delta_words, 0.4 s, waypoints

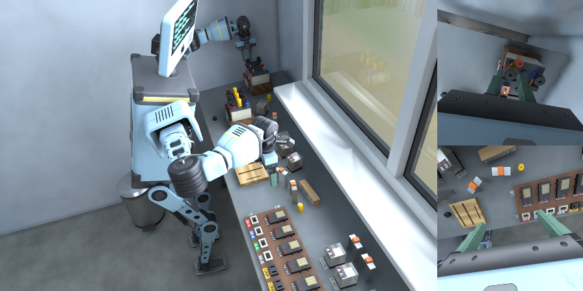R 40 909 871, 0 100 1, 23 1 -97, 110. L 24 941 1841, 0 100 0, 97 0 23, 31. Base. Camera 1113, -10 65 75, 99 15 0

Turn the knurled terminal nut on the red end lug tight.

R right 0 tipnear 1 L down 1 ccw 53 B500500500
